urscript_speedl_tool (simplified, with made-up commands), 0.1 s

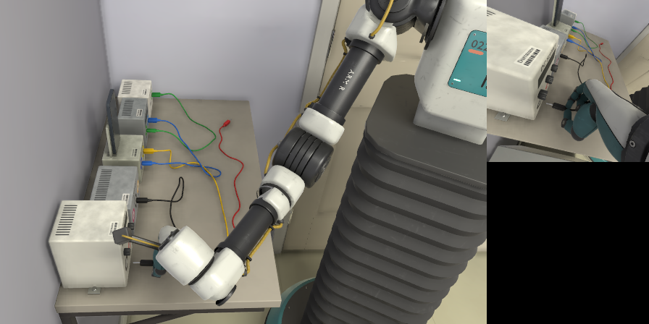R -112 752 535, -30 95 0, 7 2 100, 0, tips 17 37 106, 19 52 108, 6 45 64, -10 42 58, -21 41 52. Base. Camera 786, 6 65 76, 100 -9 0

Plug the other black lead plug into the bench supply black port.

speedl(in_tool([0.035, -0.007, 0.003, -0.01, -0.06, 0.01]), a=5)
rq_move(255)
set_thumb([0.000, 0.000, 0.000])
set_index([0.000, 0.000, 0.000])
set_middle([0.000, -0.001, 0.010])
set_ring([0.000, 0.000, 0.000])
set_little([0.000, 0.000, 0.000])
set_base([0.000, 0.000, 0.00])
